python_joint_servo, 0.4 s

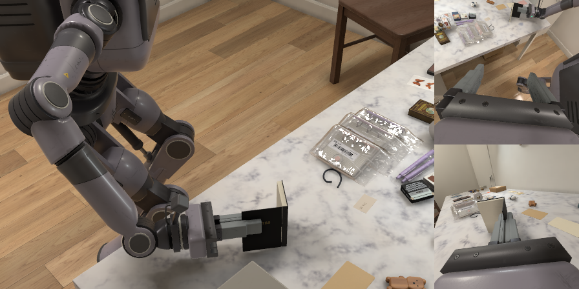R joints 49 98 -102 79 -116 -58 26, 397 -624 75, 99 16 -2, 16 -99 4, 5. L joints 79 27 -41 109 -81 87 -3, 391 25 308, 6 -74 -67, -99 -10 2, 94. Torso joints 252. Camera 398 -1321 839, -7 77 -63, 100 4 -5
right.servo_j([0.857, 1.706, -1.775, 1.384, -2.017, -1.017, 0.451])
right.gripper.move(0.005)
left.servo_j([1.375, 0.474, -0.717, 1.895, -1.411, 1.512, -0.052])
left.gripper.move(0.094)
torso.move(0.252)

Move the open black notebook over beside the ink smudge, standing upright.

right.servo_j([0.851, 1.692, -1.779, 1.360, -2.014, -1.034, 0.490])
right.gripper.move(0.000)
